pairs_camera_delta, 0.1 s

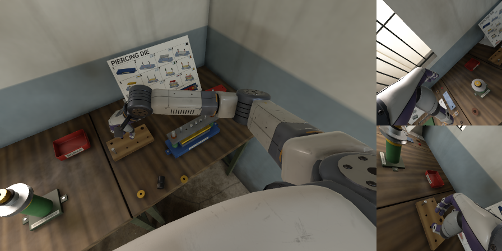R -237 36 627, 0 61 79, -95 -24 19, 26, tips 15 26 124, 24 67 125, 7 67 125, -10 40 66, -21 39 59. L -595 82 105, 0 60 80, 41 73 -55, 96, tips 15 12 123, 21 -106 124, 4 -106 125, -13 -107 122, -28 -104 102. Base. Head -24 53. Camera 1513, 0 -60 -80

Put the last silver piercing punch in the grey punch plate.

R: position x=-50 y=+20 z=+3 rotation rx=+0.5 ry=-0.9 rz=-1.2 thumb thumb_x=+0 thumb_y=+0 thumb_z=+0 index index_x=+0 index_y=+0 index_z=+0 middle middle_x=+0 middle_y=+0 middle_z=+0 ring ring_x=+0 ring_y=+0 ring_z=+0 little little_x=+0 little_y=+0 little_z=+0 | L: position x=+0 y=+0 z=+0 rotation rx=+0.1 ry=+0.0 rz=+0.0 | base forward=+0 left=+0 turn_left=+0.0
